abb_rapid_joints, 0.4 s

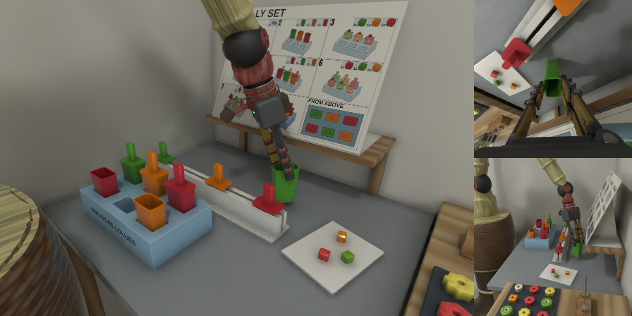R joints 14 10 47 87 -31 20 59, 611 -197 107, 25 -25 -94, 71 70 0, 36. Torso joints 244. Camera 74 -431 394, 75 51 -42, 57 -82 1
MoveAbsJ [14.2,9.7,47.5,87.3,-31.4,20.2,59.4], vmax, fine, tool0;
g_MoveTo 35.5;
Set_torso [244.4];

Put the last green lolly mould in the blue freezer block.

MoveAbsJ [12.1,2.1,42.4,90.6,-25.7,31.7,61.8], vmax, fine, tool0;
g_MoveTo 33.7;
